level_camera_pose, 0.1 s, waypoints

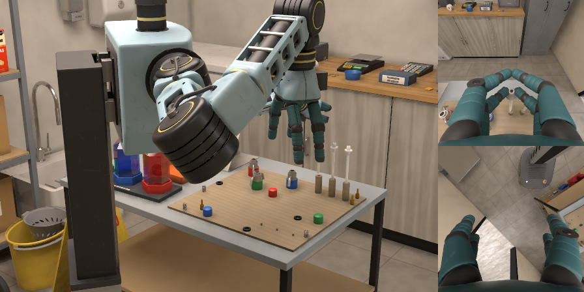R 128 355 1022, 0 100 0, -25 0 97, 112, tips 19 -66 131, 19 66 131, -19 66 131, -19 -66 131. L 318 563 1895, 58 47 67, 76 0 -65, 0, tips 18 8 130, 19 -6 130, -19 -11 132, -19 13 132. Base. Camera 839, 0 33 94, 100 1 0
R532589506500600500475500597112t500500500i500500500m500500500r500500500 L579641724558547567576500435000t500500500i500500500m500500500r500500500 B500500500

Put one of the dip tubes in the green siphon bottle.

R532589505500600500475500597112 L567632726550547573582500443000t500499501i500502499m500508497r500493497 B500501500
